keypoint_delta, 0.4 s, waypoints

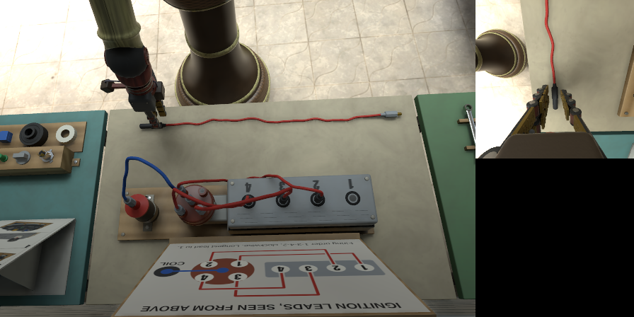R -282 824 423, -8 100 1, 3 1 -100, 27. Camera 882, -6 94 34, 100 7 0

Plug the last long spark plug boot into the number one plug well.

R498534502498501498498500498
